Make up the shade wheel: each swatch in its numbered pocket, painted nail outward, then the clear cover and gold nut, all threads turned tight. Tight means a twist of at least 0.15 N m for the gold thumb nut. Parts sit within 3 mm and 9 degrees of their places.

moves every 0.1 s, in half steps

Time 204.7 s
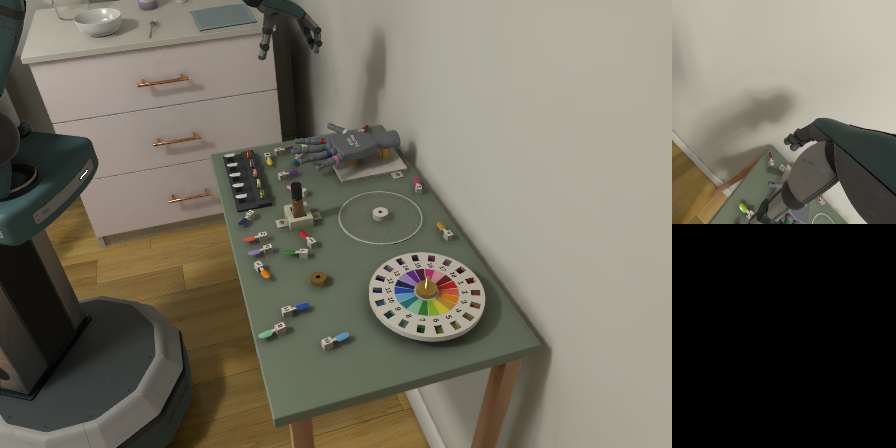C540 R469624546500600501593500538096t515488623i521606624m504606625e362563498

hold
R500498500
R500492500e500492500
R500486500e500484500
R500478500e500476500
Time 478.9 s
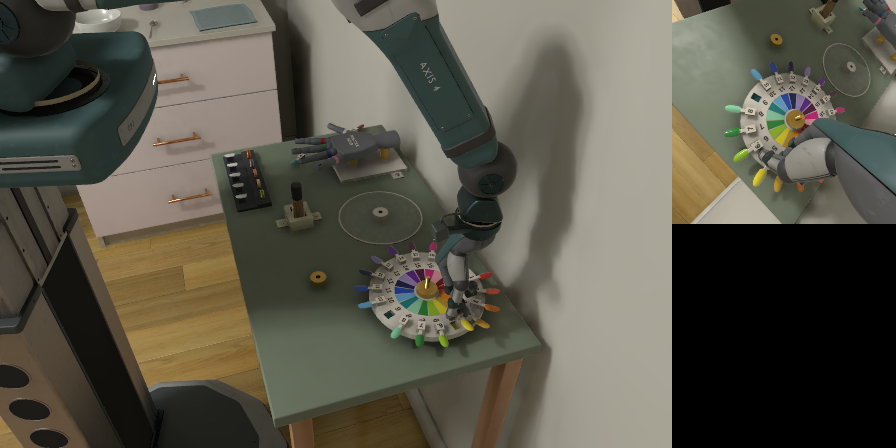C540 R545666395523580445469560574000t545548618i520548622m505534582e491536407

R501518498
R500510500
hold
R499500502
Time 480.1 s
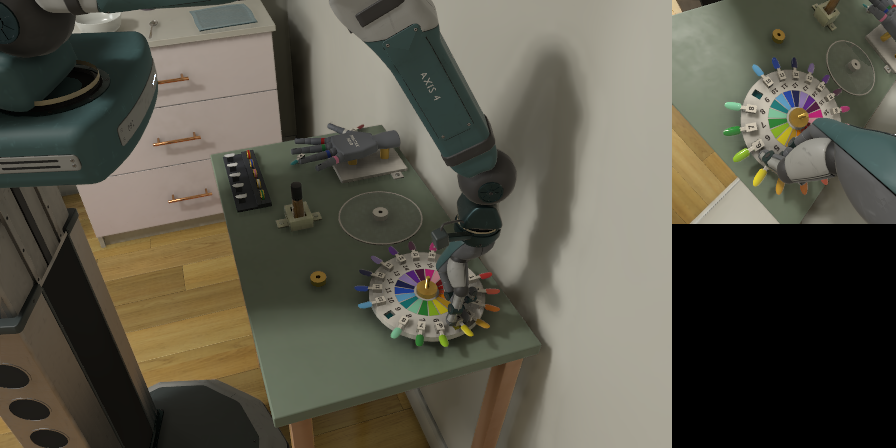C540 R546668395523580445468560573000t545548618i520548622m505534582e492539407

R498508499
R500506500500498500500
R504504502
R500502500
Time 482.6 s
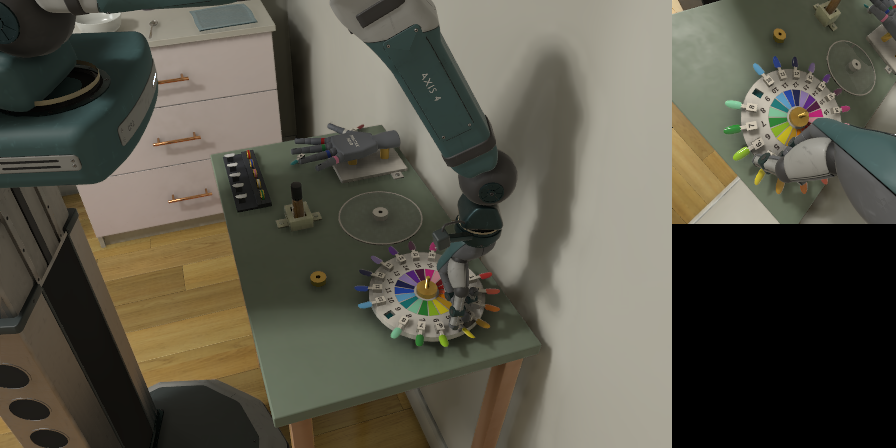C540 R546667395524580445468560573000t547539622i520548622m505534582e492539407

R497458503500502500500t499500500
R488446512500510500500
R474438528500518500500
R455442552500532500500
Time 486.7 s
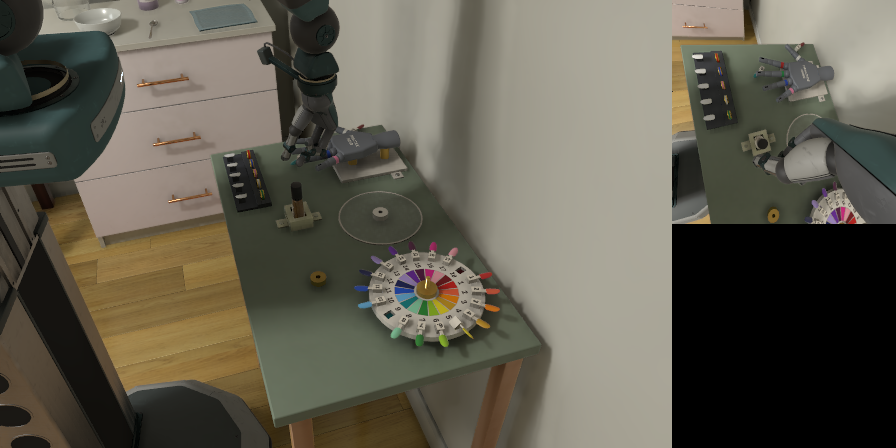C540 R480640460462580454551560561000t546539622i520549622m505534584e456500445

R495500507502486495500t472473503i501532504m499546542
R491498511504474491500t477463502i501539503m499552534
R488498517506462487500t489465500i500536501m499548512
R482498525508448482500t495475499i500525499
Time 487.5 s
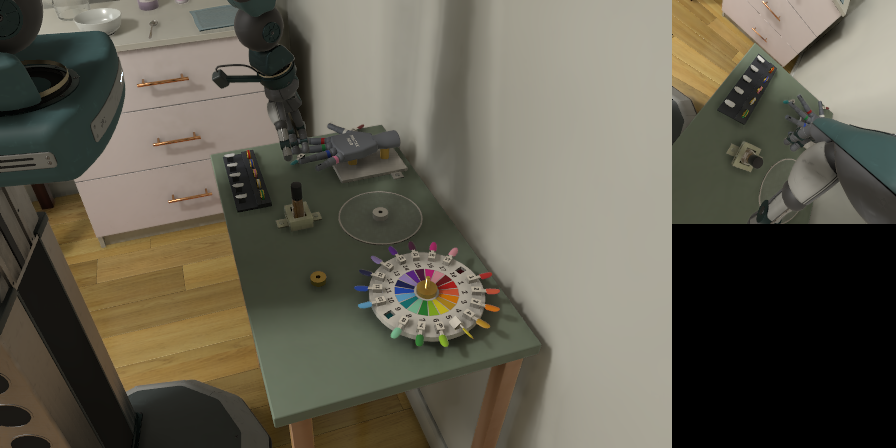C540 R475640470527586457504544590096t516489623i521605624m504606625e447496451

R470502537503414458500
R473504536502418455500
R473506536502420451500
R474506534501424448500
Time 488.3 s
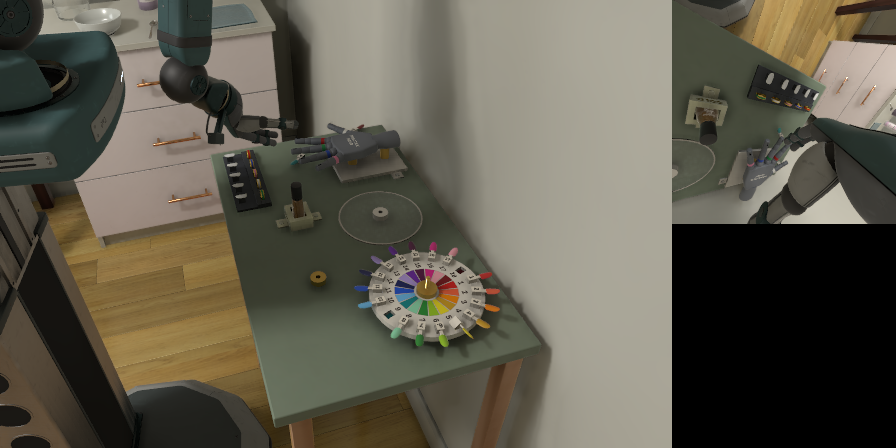C540 R468640486589539524455565562096t515488623i521606624m504606625e444511470

R483510534496444435500
R485512535495448432500
R486512536494454430500
R487514534496460430500
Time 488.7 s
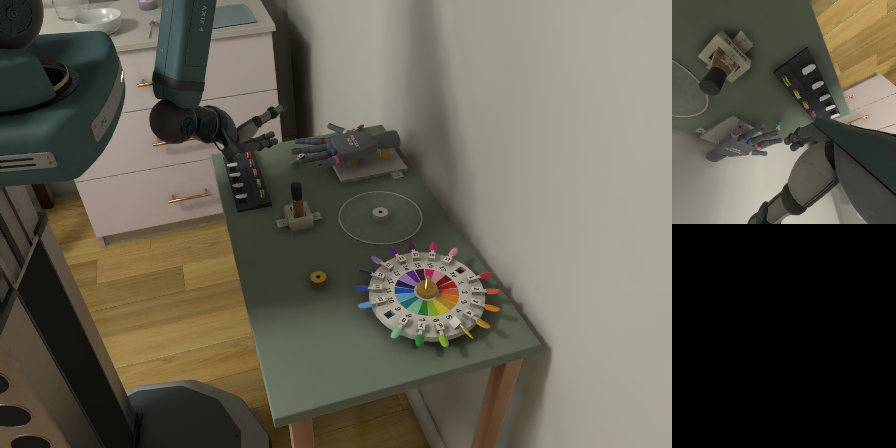C540 R464641496580493559476587543096t515488623i521606624m504606625e445532480

R488516532496468435500
R491518526496476446500
R492522523496482455500
R495528515498490471500
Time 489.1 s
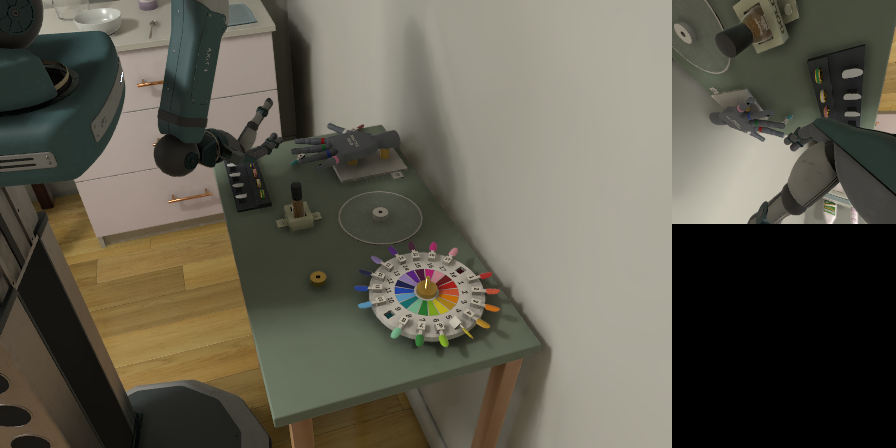C540 R462645502561467572504592538096t515488623i521606624m504606625e444550484

R497528507498494486500
R499520502498498495500
R500510500
hold
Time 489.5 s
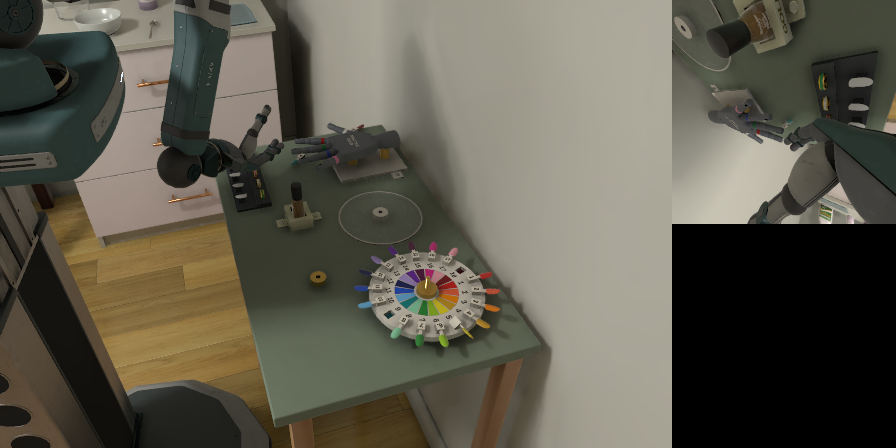C540 R462648502559466573508592537096t515488623i521606624m504606625e444556484

R500502500
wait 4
Rt502503501m500502500
Rt500499500i502516492m500517495
Rt500499500i502514494m500520494
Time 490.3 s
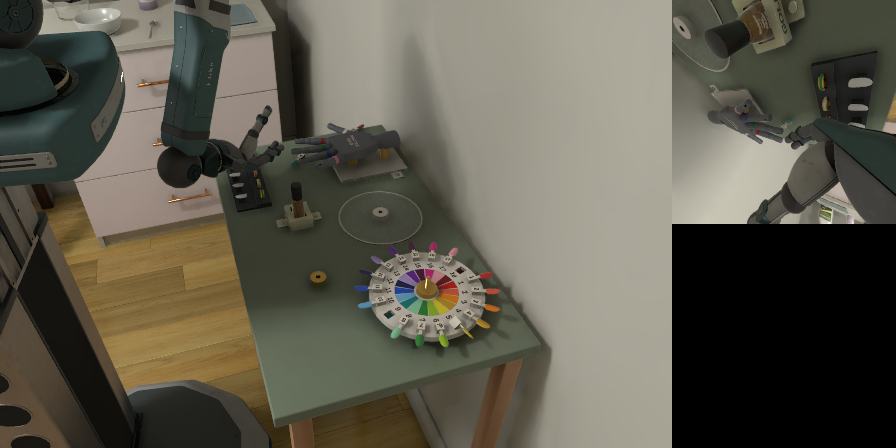C540 R462648502559466573507592537096t516488623i522613621m504616623e444556484

Rt499499500i502514493m500519493
Ri502513492m500513495
Ri501508494m500509496
Ri501507495m500507497
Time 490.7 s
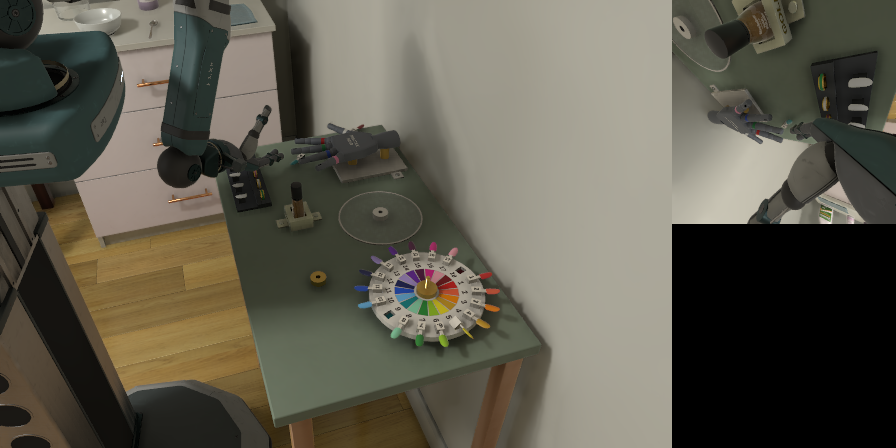C540 R462648502559466573507592537096t515488623i524627612m504633617e444556484

Ri501506495m500506497
Rm501506498
hold
Ri500501499
hold
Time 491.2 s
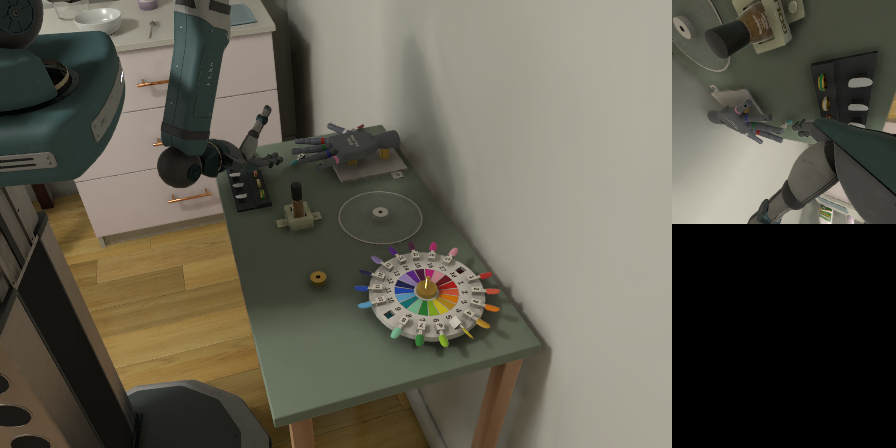C540 R462648502559466573507592537096t515488623i525633608m505640614e444556484

hold
R498494499
R495490496
R489488486
R480488476
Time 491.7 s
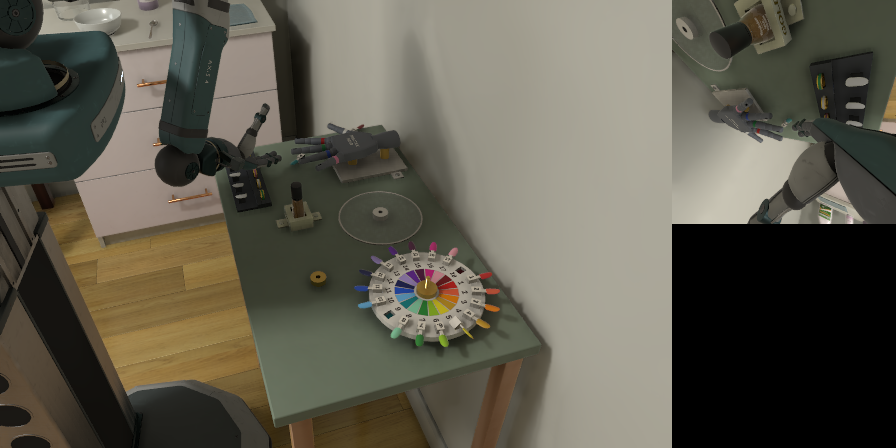C540 R460647501559466573507593537096t515488623i525633608m505640614e443555484

R480490461
R487496450502504501500
R510500452502510501500
R535502461500516500500
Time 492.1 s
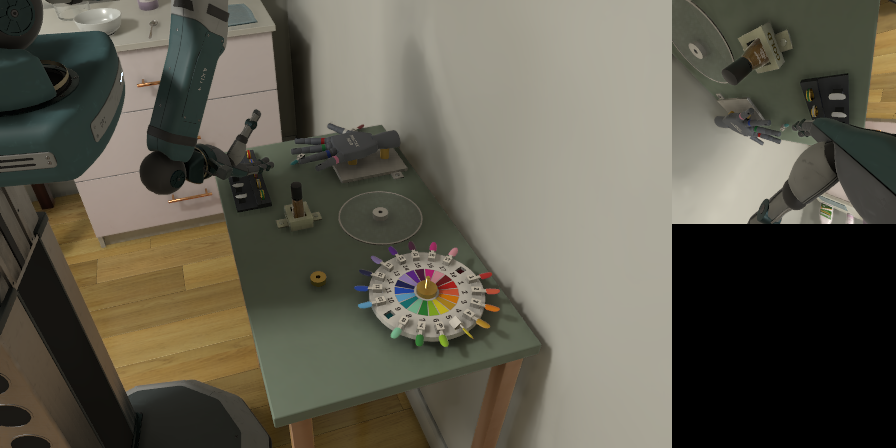C540 R459646492562466571508592538096t515488623i525633608m505640614e446558483

R552504472500516500500
R558508482500516500500
R559512489500516500500
R558518493500514500500
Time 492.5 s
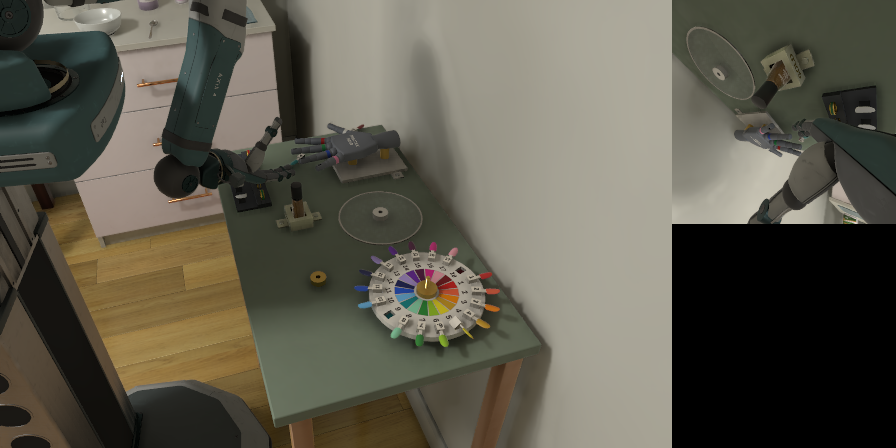C540 R470647488569466563512592536096t515488623i525633608m505640614e454558476

R547526497500510500500
R533536499500506500500
R516536498
R506528501
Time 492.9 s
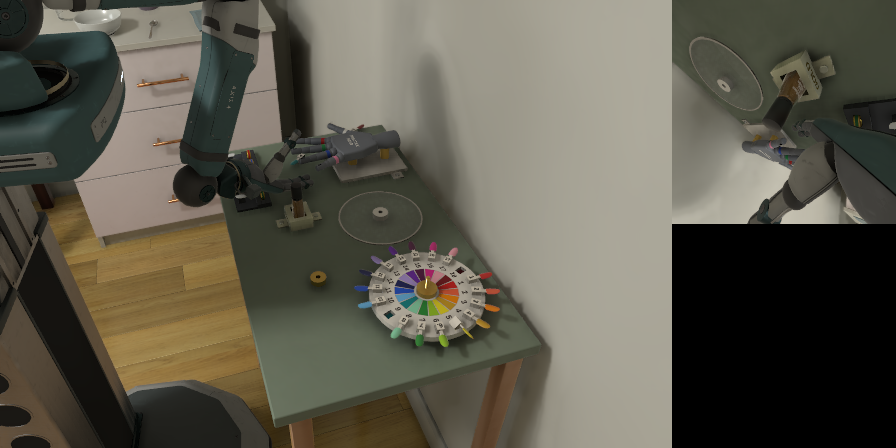C540 R478654487572465560515592536096t515488623i525633608m505640614e457562473

R503514508
R503504517499498502500
R504500526500496500500
R503500532500494500500
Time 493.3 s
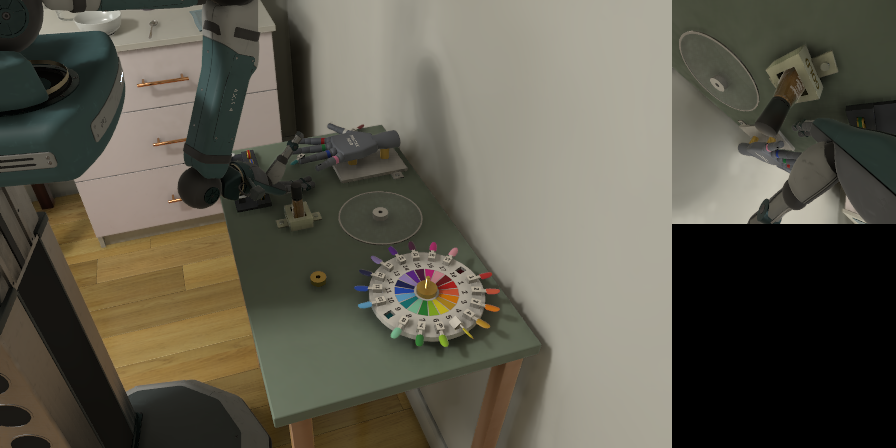C540 R478656490572466561514592536096t515488623i525633608m505640614e456563474

R504500535
R504498535500494500500
R504498535500494500500
R503500534
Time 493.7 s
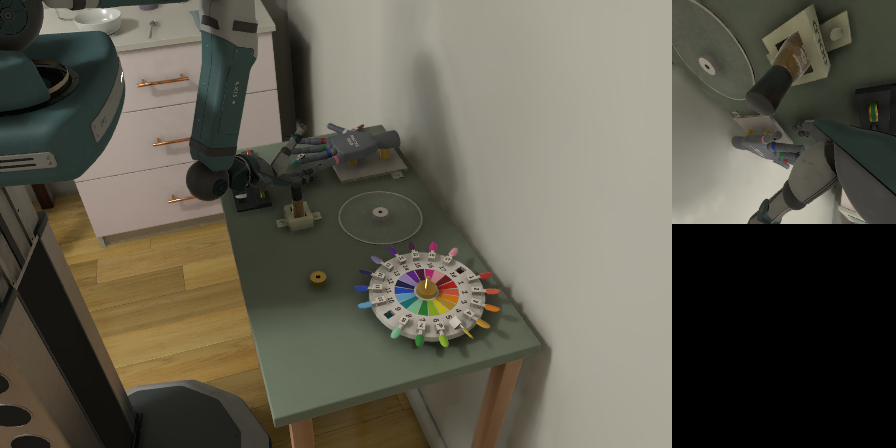C540 R479656498569465563513592536096t515488623i525633608m505640614e454561476

R500500535499494502500
R497500536500494500500
R492500534500494500500
R486498531500492500500
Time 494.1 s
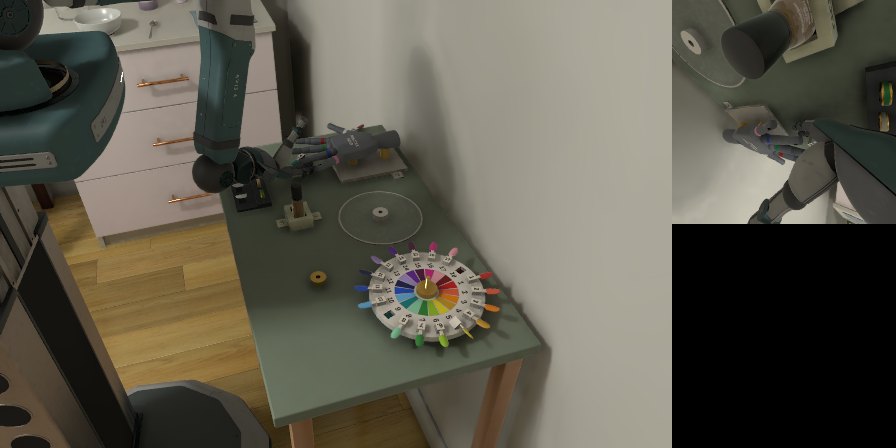C540 R479656504567466566511592537096t515488623i525633608m505640614e451560479

R484498530498492499500
R484500530497492501500
R484500532499492502500
R484500532500492500500
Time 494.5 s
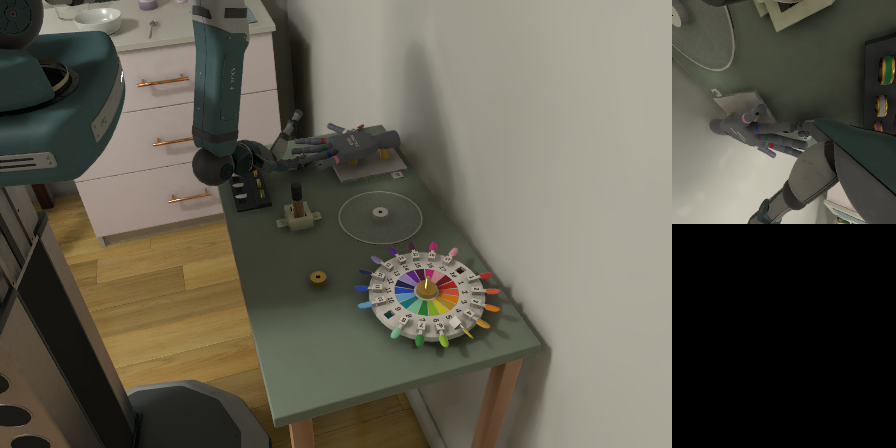C540 R476656512563466570509593537096t515488623i525633608m505640614e447558481

R481500529500492500500
R478500525500492500500
R473498521500492500500
R471500516500492500500
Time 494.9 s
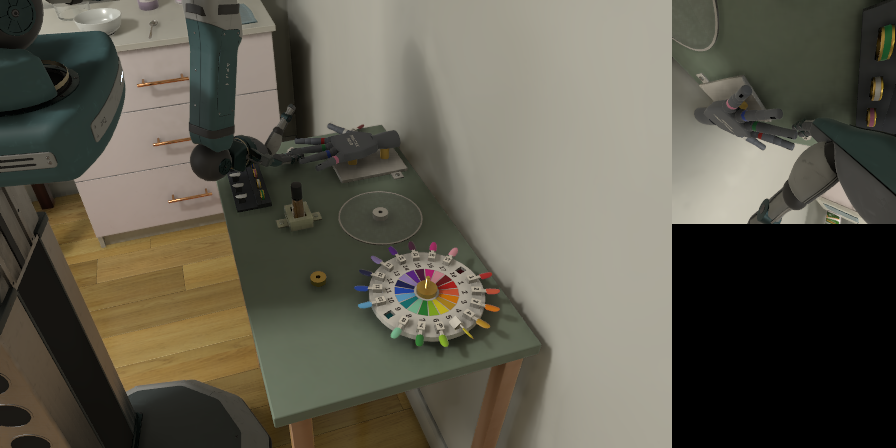C540 R471656518559466573507593537096t515488623i525633608m505640614e443558484

R473500506500494500500
R477500497500496500500
R486500483
R495500472500502500500
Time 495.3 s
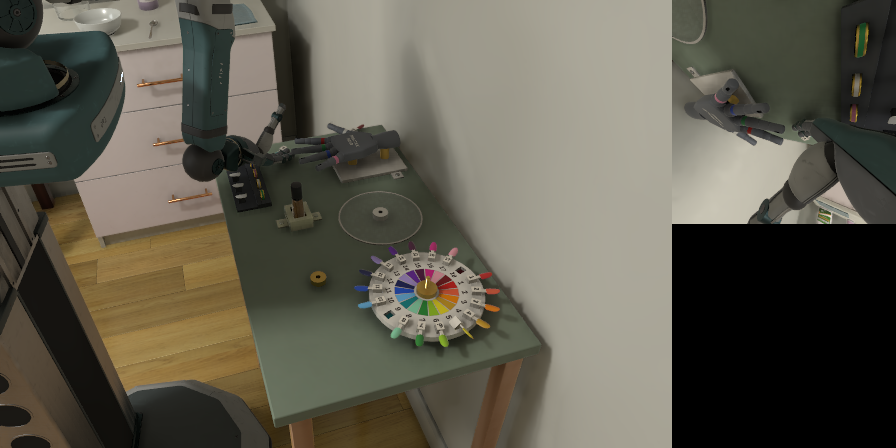C540 R466656517557466575506593537096t515488623i525633608m505640614e441559485

R500500470500504500500
R502498477
R499490487
R500478496
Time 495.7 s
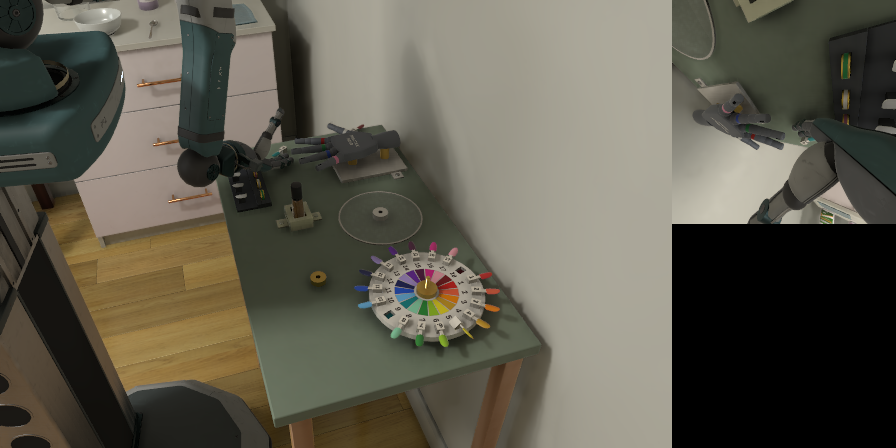C540 R466655512558466574506593537096t515488623i525633608m505640614e443559484

R501468498
R501466498
R500472500
R502480501
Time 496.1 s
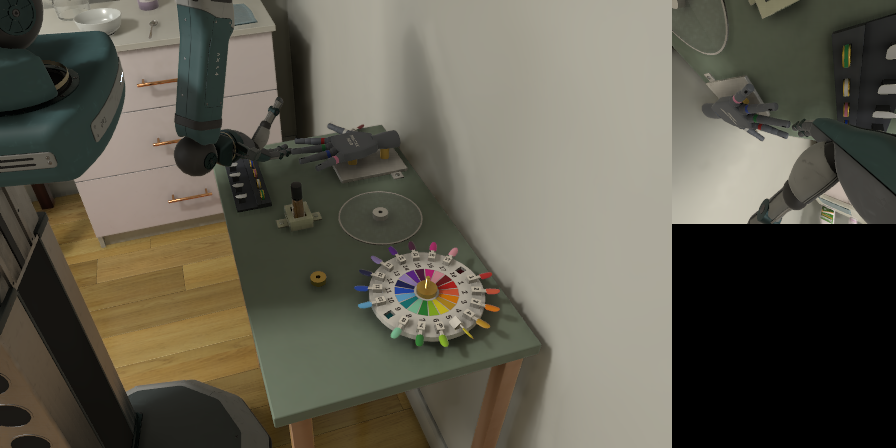C540 R466648512558466574506593537096t515488623i525633608m505640614e443552484

R500488500
hold
R500498500
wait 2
R500500500500502504500t500514501i496455517m500454511
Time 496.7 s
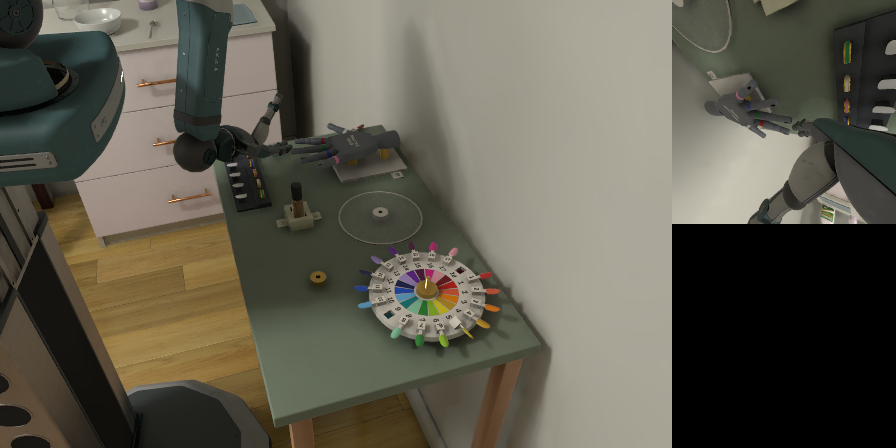C540 R466647512558466574507593537096t515488623i525633608m505640614e443551484

R502500501501502512500
R500498504505504519500t500513501i497462511
R499498506505508528500i499481502m499488500
R500498509504512541500i500486500m499488500
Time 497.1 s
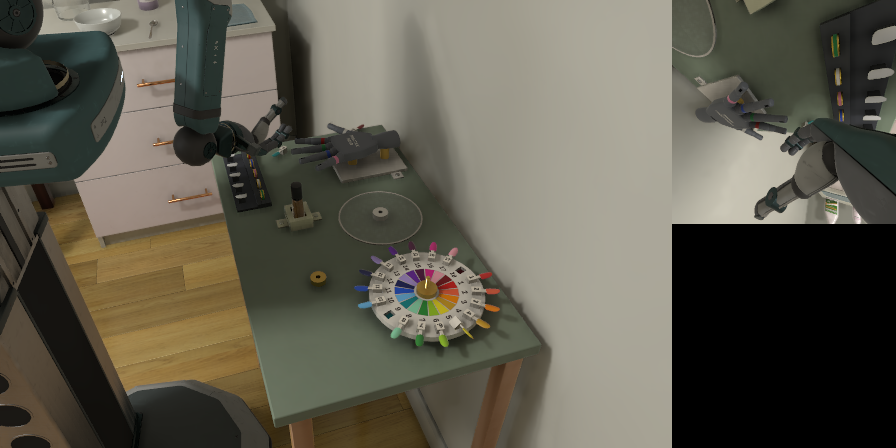C540 R467647513565473571495592539072t516503626i521586625m504594625e442547485

R500498511504516550500i500487500m500488500
R501496513507522558500t500503498i500488500m500488500
R502494516507528564500t500508499i500489500m500488500
R503494519505534568500t500510500i500490500m500488500
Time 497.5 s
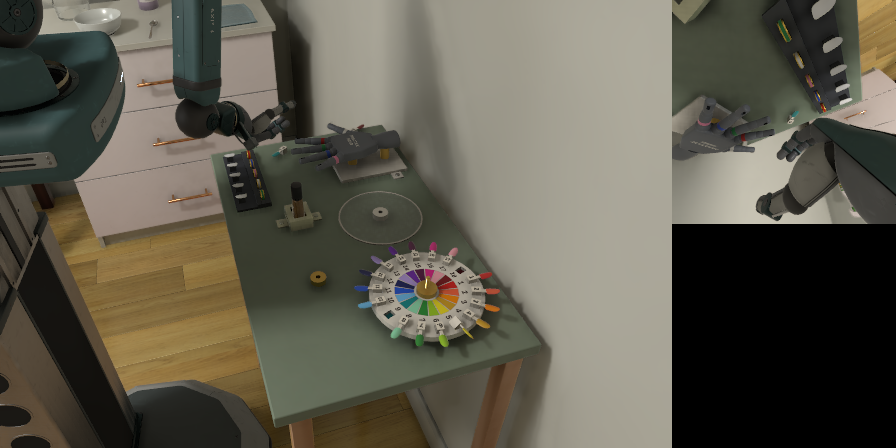C540 R468647515581500559466581547053t515508624i521570625m504580625e440534484

R503494519502538569500t500512500i500495500m500488500
R503494519503542567500t500512500i500497500m500489500
R504494521502546564500t500511500m500495500
R506496522499550563500t500511500m500496500
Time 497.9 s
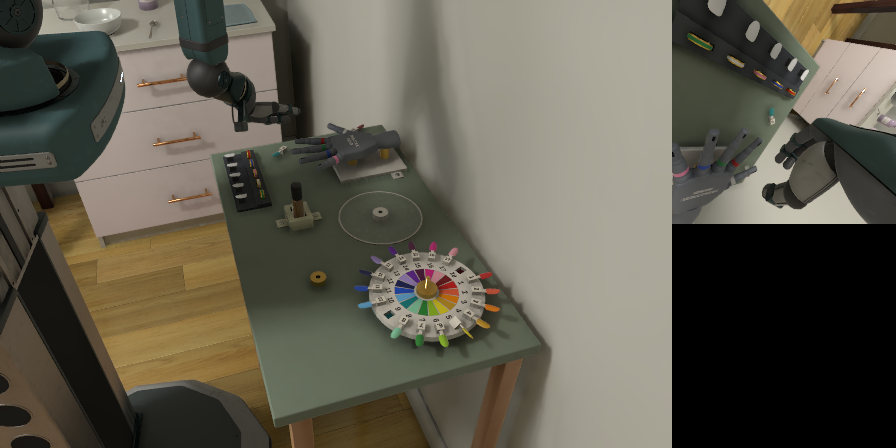C540 R469648518585540534448558563029t516521624i521565625m504566625e436519480

R507496523498554560500t500503499i500496499m500498499
R508496521496558557500t501514496i500489497m500493498
R508498521496560553500t500505499i500498500m500499500
R508500521495564550500t501515496i500494498m500496499
